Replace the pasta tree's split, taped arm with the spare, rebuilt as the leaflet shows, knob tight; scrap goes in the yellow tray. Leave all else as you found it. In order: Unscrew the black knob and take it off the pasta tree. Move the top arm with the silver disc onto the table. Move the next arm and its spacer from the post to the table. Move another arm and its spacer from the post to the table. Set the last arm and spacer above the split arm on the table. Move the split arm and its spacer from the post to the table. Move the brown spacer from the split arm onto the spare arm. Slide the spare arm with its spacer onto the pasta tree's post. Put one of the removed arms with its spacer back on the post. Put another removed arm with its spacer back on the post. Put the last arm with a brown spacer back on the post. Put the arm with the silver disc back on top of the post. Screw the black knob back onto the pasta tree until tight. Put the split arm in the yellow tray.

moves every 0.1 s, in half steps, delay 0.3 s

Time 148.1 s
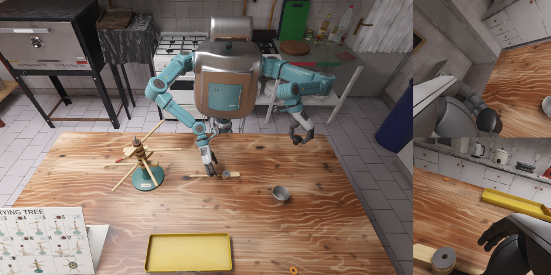C547 R511726412544590494486500401056t515511624i521582626m504582625e438647471 L599669411500600500419500559033t515478625i521429626m505431626e635637469

R507506499
R523520497
R538532496
R547538496
R545536494500498500500 Lt503479494m500505498
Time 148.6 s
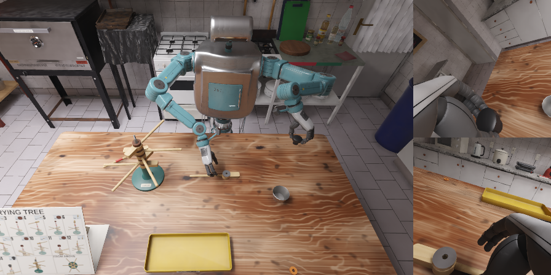C547 R511727411544590494486500401056t515511624i521582626m504582625e438648471 L599669411500600500419500559033t515478625i521429626m505431626e635637469

R540532494
R531526497
R521518499
R513510499
hold
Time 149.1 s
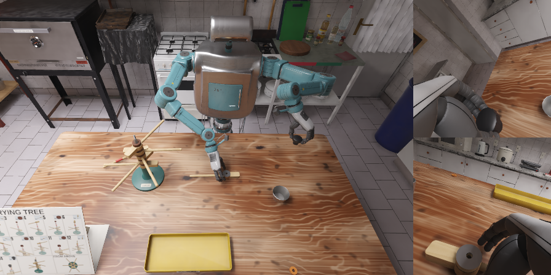C547 R523736410544590495487501401056t515511624i521582626m504582625e449656468 L599669411500600500419500559032t516478624i521429626m504431626e635637469

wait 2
Rt500506500i500496499m500495500
hold
Ri500495500
Rt500504500i500495500m500495500
Rt500504500i500495500
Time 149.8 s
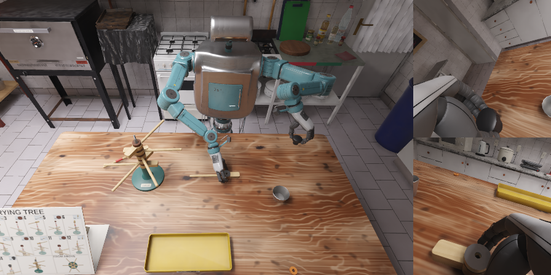C547 R525737410544590495487500401055t515512624i521582626m504581625e452659468 L599669411500600500419500559032t516478624i521429626m504431626e635637469

Ri500495500m500496500
Rt500504500i500496500m500496500
Rt500499500i500501500m500496500
Rm500496500
Rt500504499i500497500m500499500
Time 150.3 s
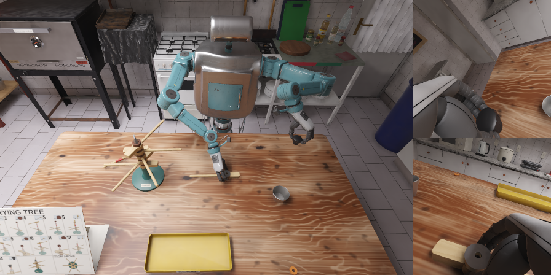C547 R525738410544590495487500401040t515519625i521574625m504574625e452659468 L599669411500600500419500559032t516478624i521429626m504431626e635637469

Rt500512498i500492499m500499499
Rt501518497i500489498m500497499
R500498500t501517497m500496499
R500490500i499490498m500495499
R499470499500502500500i499489498m500494499 Lt501480495
R494446500
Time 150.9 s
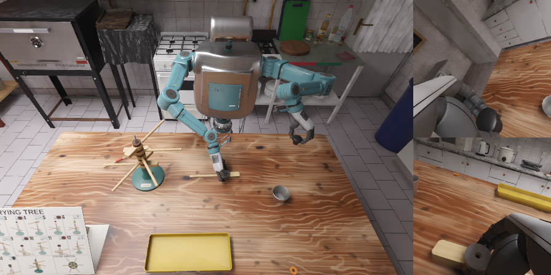C547 R525738410544590495487500401037t515520624i522573625m504573625e452659468 L599669411500600500419500559032t516478624i521429626m504431626e635637469

R482424499500508500500
R466410500500516500500
R455404500500520500500
R451404501501522501500
R449404500501522501500
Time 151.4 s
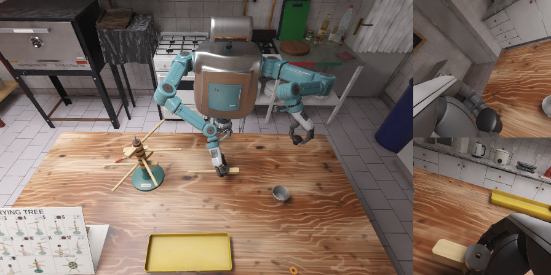C547 R522725410543590492482500402037t515520624i521573625m504572625e449651468 L599669411500600500419500559032t515478624i521429626m504431626e635637469

R449404500501524501500
R448404501501524501500
R449404500501524501500
R449404500501522501500e479438530
R449404500500522500500
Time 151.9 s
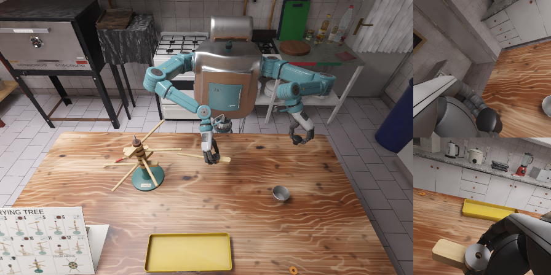C547 R509699410540590484462500407037t515520624i521573625m504572625e438635473 L599669411500600500419500559032t515478624i521429626m504431626e635637469

R445406501500524500500
R439410501501526501500
R434416499501526501500
R428422499501526501500
R421430500501526501500
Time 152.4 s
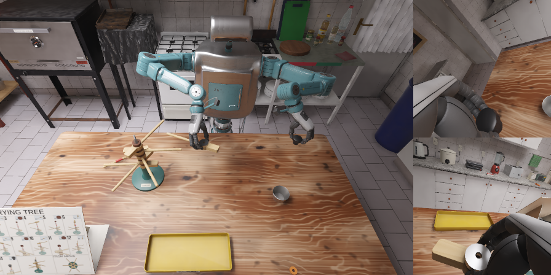C547 R494674410535590476443500418037t515520624i521573625m504572625e431620481 L599669411500600500419500559032t515478624i521429626m504431626e635637469

R412438500501526501500
R405454501499526501500e472486534
R400468499499526501500e472490534
R397480499501526501500
R394490499501526501500
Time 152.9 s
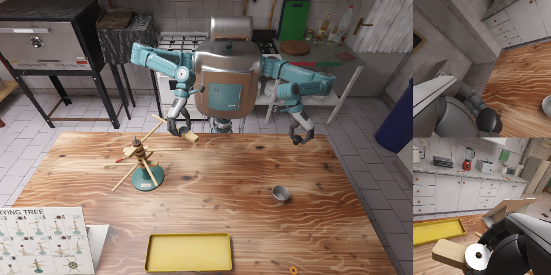C547 R472655409528591469425501434037t515520624i521573625m504572625e425613490 L599669411500600500419500559032t515478624i521429626m504431626e635637469

R393498500501524501500
R393500500499524501500
R401502500499520501500
R412508500501514501500
R426514500501510501500
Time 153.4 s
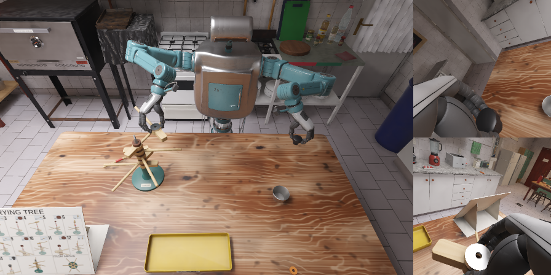C547 R444651409520591464412500453037t515520624i521573625m504572625e416614498 L599669411500600500419500559032t515478624i521429626m504431626e635637469

R441516500
R460512500
R482504499t503516497
Re501492504
hold
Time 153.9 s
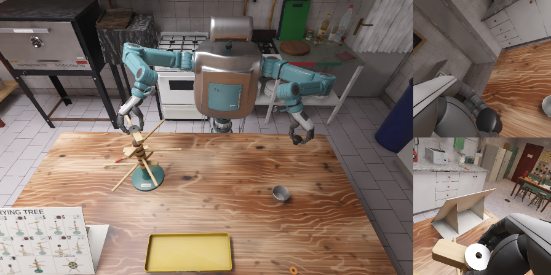C547 R423654409515591462407500463037t515520624i521573625m504572625e410619503 L599669411500600500419500559032t515478624i521429626m504431626e635637469

hold
hold
R501502501500498500500
R501506501500494500500
R501516501t500516497
R500528500
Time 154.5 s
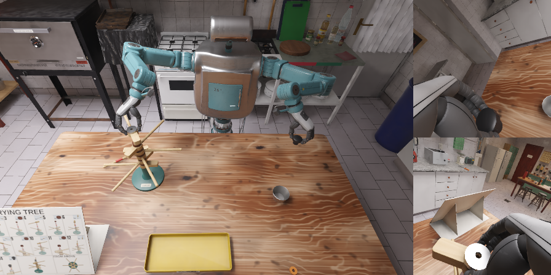C547 R422655408515591462407500462037t516520624i521573625m504572625e409618504 L599669411500600500419500559032t515478624i521429626m504431626e635637469

R500534500
R500534500
R499532501
R499530501
R500524500
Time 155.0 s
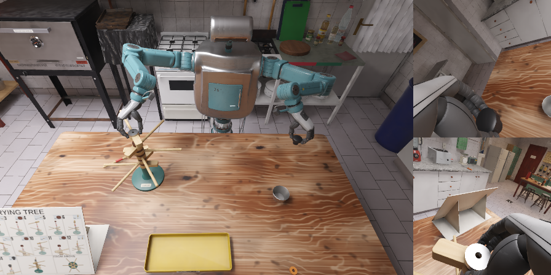C547 R422661409516591462408500460037t516520624i521572625m504572625e408621504 L599669411500600500419500559032t515478624i521429626m504431626e635637469

R501518501
R501508501
hold
hold
hold
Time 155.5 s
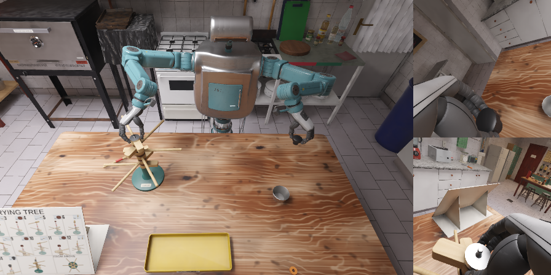C547 R422668409516591462408500460037t516520624i521573625m504572625e407623504 L599669411500600500419500559032t515478624i521429626m504431626e635637469

R500502500500498500500t500508499i499495499m500497499 L476490496500506500500e489482494
Rt499500500i500499500m500499500 L449480491500512500500e472462486
Rt500499500i500501500m500501500e500500500 L425470487500518500500e456444482
Rt500498500i500501500m500502500 L414464484500520500500e445436482
Rt500498500i500502500m500503500 L408460482500522500500e436432484
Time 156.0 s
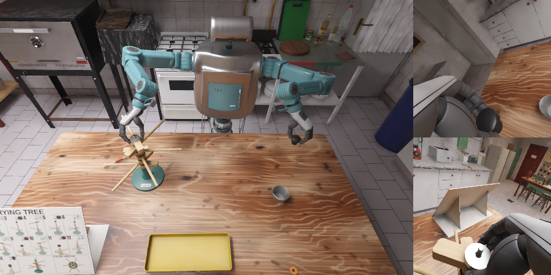C547 R422668409516591462409499460037t516520625i521573625m504572625e407624504 L596668411500600500421500561032t515478624i521429626m504431626e634636469

R500498503t500497500i500503500m500503500 L407460483500522500500e434440487
R493486516t500493500i500509500m500508500 L407462483500522500500e432458486
R486468531i500507500 L407462483499524501500
R480456548i500504500 L407460483499524501500
R477452554 L412462486500522500500
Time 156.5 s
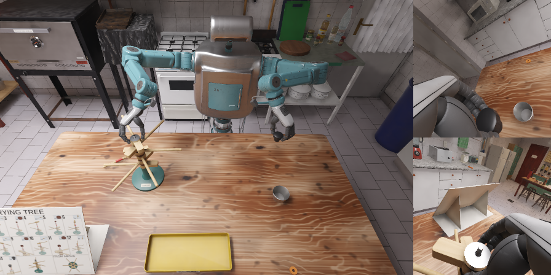C547 R422668409516591462409500459044t516517625i522577626m504576625e407623504 L572658406501600500434500575032t515478624i521429626m504431626e619620464

R479458547 L426470489500518500500
R483470534 L448480490499512501500
R493484518 L475490494499506501500
L493498499
hold
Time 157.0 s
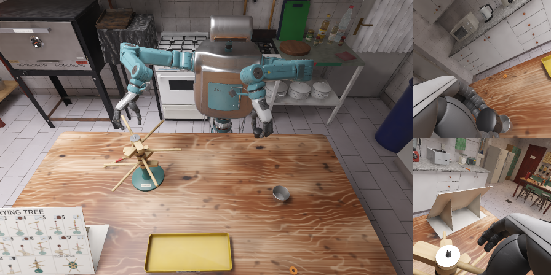C547 R417657421516591462409499459056t516511625i522582626m504582625e401623515 L550649403501600500450500586032t515478624i521429626m504431626e600615461

L500500500
B500499499
B501494496
B504484491
B506473484
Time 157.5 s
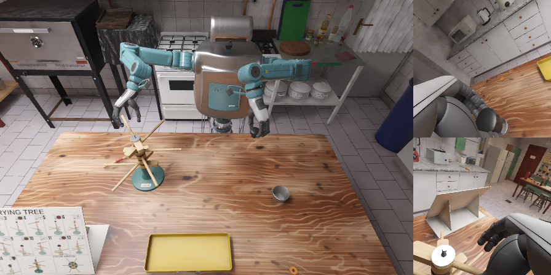C547 R416655423516591462409500459056t516511625i522582626m504582625e401624517 L548648402500600500451500587032t515478624i521429626m504431626e598614460

Li499514496m500506497 B508463477
B509454471
B511447467
R497500500 B512442464
B512439462
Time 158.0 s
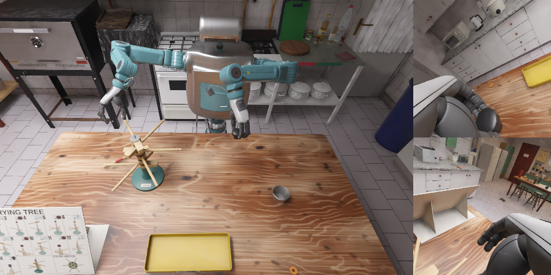C547 R395655428514591461406499465056t516511625i522582626m504582625e388624522 L525648400500600500456500590032t515478624i521429625m504432625e582614456

B512438462
B511439463
B511442464
B510447467
B509455472
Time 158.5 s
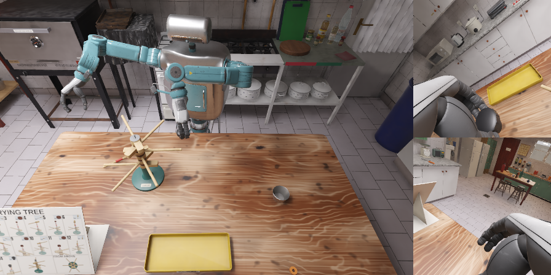C547 R344655447509591460402500479056t516511625i522582626m504582625e352624541 L469648400501600500470500595032t515478624i521429625m504432625e535614448

B508464477
B506473483
B503484490
B501494496
hold
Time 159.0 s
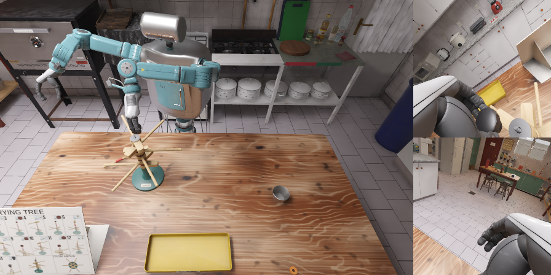C547 R307656467504591459401500490056t516511625i522582626m504582625e324624560 L426648407501600500480500598032t515478624i521429625m504432625e494614447

hold
R500500500500502500500
hold
hold
hold
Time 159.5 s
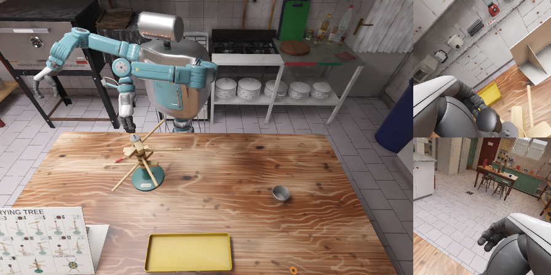C547 R304655469503591459400500491056t516511625i522582626m504582625e320624564 L422648408500600500482500598032t515478624i521429625m504432625e488614447

L504502501
L506504503
L506510503
L503516500t500480495m501505499
L501520499
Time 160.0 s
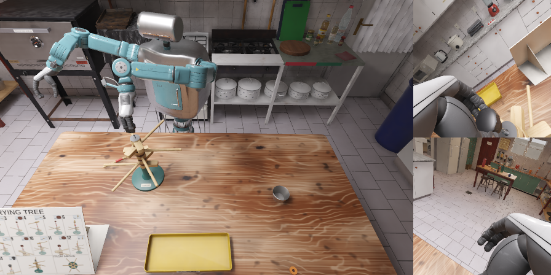C547 R304655469503591459400500492056t516511625i522582626m504582625e320624564 L422648408500600500482500598032t515478624i521429625m504432625e488614447

L500520500
L499520501
L500520500
L500520500
L500518500500504500500
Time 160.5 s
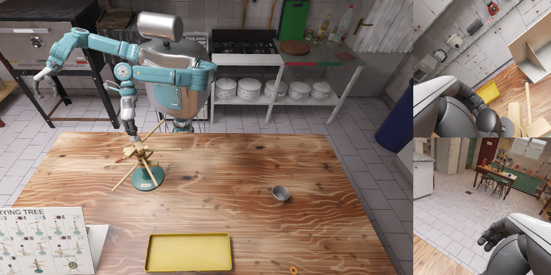C547 R304655469503591459400500492056t516511625i522582626m504582625e319624564 L423653408500600500482500598033t514478624i521429625m504431625e490616446

L500510500500518500500
L500502500500538500500
L501502501500564500500t502480495
L501502501500582500500e569520490
L501502501501590499500
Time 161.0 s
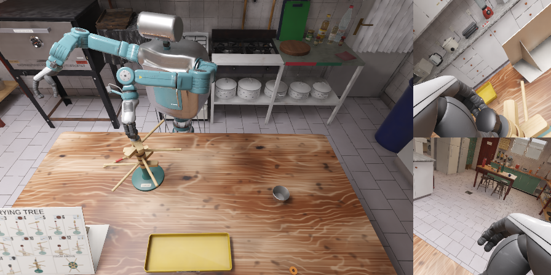C547 R304655469503591459400500492056t516511625i522582626m504582625e319624564 L423657408500600500491501600033t514477624i521429625m504431625e491619444

L501502501501592499500
L501502501501594501500e545532494
L501504501501594501500
L501502501501592501500
L501502501500592500500
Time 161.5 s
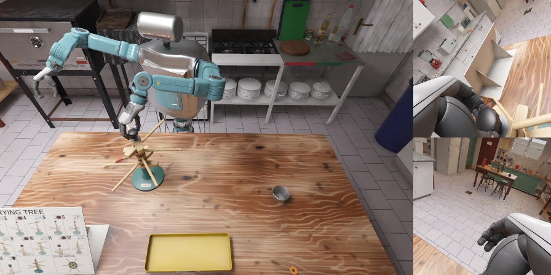C547 R304655469503591459400500492056t516511625i522582626m504582625e319624564 L423657408501600499563500578032t515477624i521428625m504431625e506625442

L503504503500594500500
L501502504501588499500
L501498504503556500500
L503494503
L503492503t503482495i500516496m500508497
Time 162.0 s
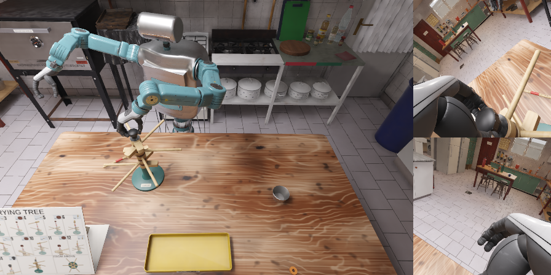C547 R304655469503591459400500492056t516511625i522582626m504582625e319624564 L423657408500600499600500497032t514476624i520428625m504430626e503634439

hold
hold
R516504476500488500500 Lt501491498i500508498m501504499
R534510449500472500500 Lt499500500i499500500m501500500
R555526436500460500500 Lt500501500i500499500m500499500
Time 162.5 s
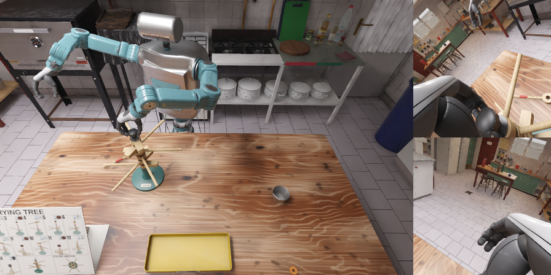C547 R304655469503591459400500492056t516511625i522582626m504582625e319624564 L423657408500600500599500488032t515477624i521428625m504430625e501634439

R569542439499452499500 L500494503500498500500t500502500i500499500m500498500
R576556449499448499500e499512479 L484498501t500502500i500499500m500498500e490490504
R579566460499450499500e497514483 L472504497500496500500t500503500i500498500m500498500
R582574472499452499500 L465506490500494500500t500507500i500492500m500492500
R581580482499452499500 L463506483500492500500t500504500i500493500m500492500
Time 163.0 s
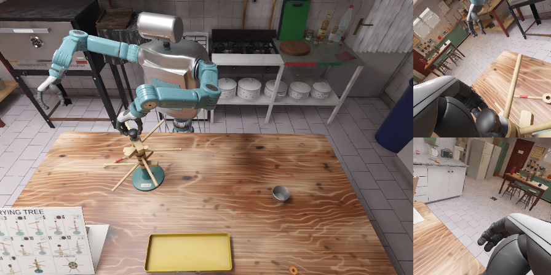C547 R317662456516591462408500461056t516511625i522582626m504582625e320624557 L422656408500600500599500489037t514479624i521426626m504428626e501634439

R578582487499454499500 L467504482500492500500
R578582493499456499500 L472504486500492500500t501494500i500499500
R579582494499456499500 L473502493500492500500t503490500
R579580494500456497500e501524470 L473502499500492500500t504489500
R579580494500456497500e506522460 L473500507500492500500t506488500
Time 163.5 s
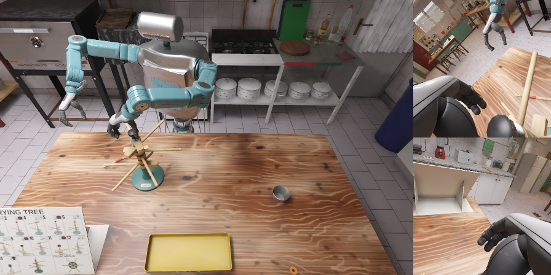C547 R339682450531591472433500425056t516511625i522582626m504582625e319630552 L415657404500600500600500495063t513497624i521419626m504419626e493632440

R579580494499458499500e509526455 L476500516501492501500t508488500
R581580496499458499500e513530448 L483500520501492501500t510490500
R581578496499458499500e517528443 L490502524500492500500t511495501
R581578496499458499500e523526438 L500502523500492500500t510501501
R578576493499458499500e528526435 L506502520500490500500t508505501
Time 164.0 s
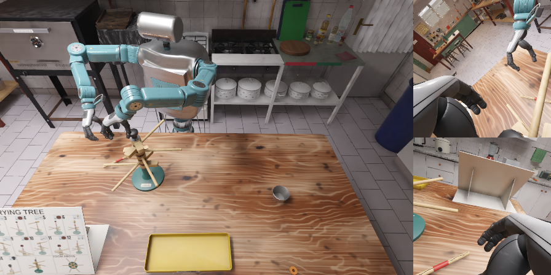C547 R361704449541590487468501405056t516511625i522582626m504582625e320637543 L409657404500600500600500501050t510483623i521419626m504419626e488631441

R565564492499466499500e527534445 L513502516500490500500t505509501
R548546494499476499500e520534463 L518502513500492500500t502510501
R527524499500486500500e511520480 L524502507500492500500t499512501
L527502499500492500500t496513501
L528504492500492500500t493514500
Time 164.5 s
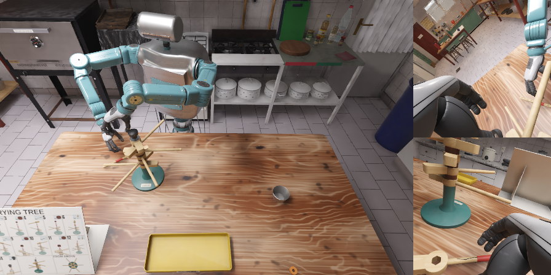C547 R381723448544590502503500400056t516511625i522582626m504582625e326645527 L409657409500600500600500509044t522478624i521419626m504419626e493631440

L527504484500492500500t492514500
L524504476500492500500t490511500
L516504470500492500500t489507500
L507502467500492500500t488500500
L500502472500494500500t487494499
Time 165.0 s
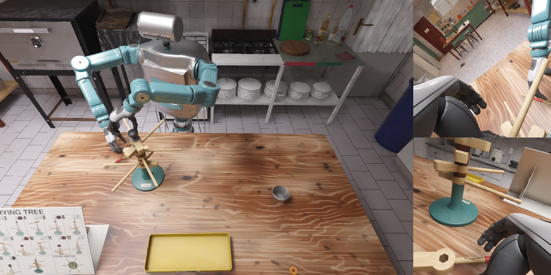C547 R383725448544590503508500400056t516511625i522582626m504582625e327647525 L415657410500600500599500516058t525492624i521419626m504419626e500631440

L490502476500494500500t490489500
L486502480500494500500t494488500
L480500486500492500500t499488500
L477500491500492500500t502489500
L477500500500492500500t505491500
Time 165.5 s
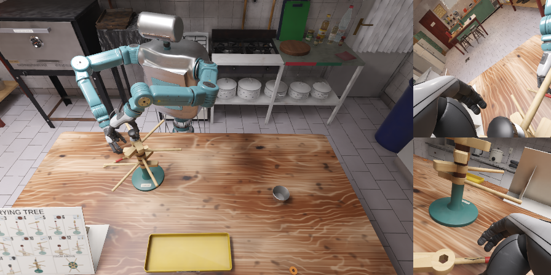C547 R383725448543590503507500400056t516511625i522582626m504582625e327647524 L416657402500600500597500523063t508497624i521419626m504419626e499631440

L479500504500492500500t507493500
L480500511500492500500t508496500
L484500518500492500500t509498501
L491500523500492500500t509501501
L500502523500492500500t509505501
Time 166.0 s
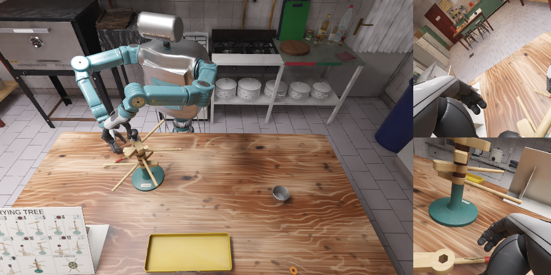C547 R383725448544590504507500400056t516511625i522582626m504582625e327647525 L411657401500600500596500529049t508483623i521419626m504419626e493631440

L507502521500492500500t508508501e523494500
L514504517500492500500t506511501e530490501
L523504511500492500500t502513501e531494500
L527504507500492500500t499514501e530500499
L528504497500492500500t495515501
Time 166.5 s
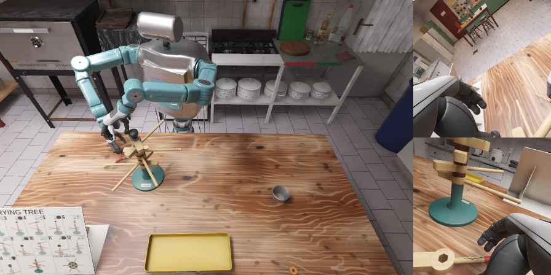C547 R383725448544590503507500400056t516511625i522582626m504582625e327647525 L409657406500600500594500535044t519478623i521419626m504419626e495629441

L530502490500492500500t493513500
L527502482500492500500t491510500
L524502476500492500500
L516502473500492500500t489499500
L509502472500492500500t488494500
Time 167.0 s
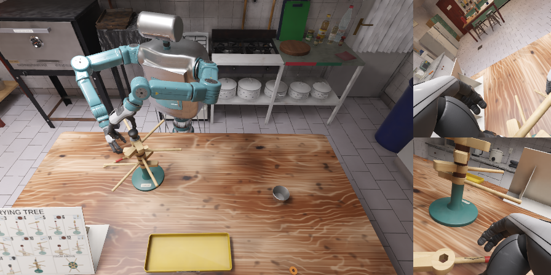C547 R383725448544590503507500400056t516511625i522582626m504582625e327647525 L415657408500600500591500542060t525493624i521419626m504419626e502628441

L500500472500494500500t488489500
L492500475500494500500t491486500
L484500479500492500500t496485500
L480500486500492500500t501485500
L479500493500492500500t504488500
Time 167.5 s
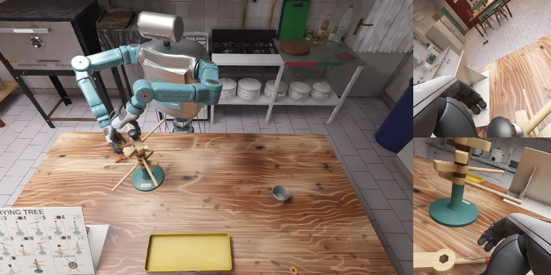C547 R383725448543590503507500400056t516511625i522582626m504582625e327647524 L418657401500600500587500548065t510499624i521419626m504419626e503629441

L479502499500492500500t506492500
L480500506500492500500t507495500
L482500513500492500500t508499501
L486500517500492500500t509502501
L490500521500492500500t509505501
